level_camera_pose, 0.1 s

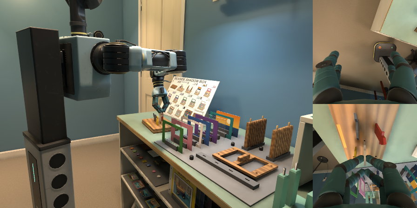R 35 275 1094, 14 94 -32, 93 -1 38, 0, tips 19 -8 131, 19 8 131, -19 6 131, -19 -6 130. L -389 71 1388, 0 100 0, 72 0 -70, 112, tips 19 66 131, 19 -66 131, -19 -66 131, -19 66 131. Base. Camera 1203, 0 21 98, 100 -2 0
R509569523514594468593499538000t500500500i500500500m500500500r500500500 L403518597500600500572500430112t500500500i500500500m500500500r500500500 B500500500

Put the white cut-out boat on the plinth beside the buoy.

R509570523515594468593498538000t500507497i500490495m500492496r500508496
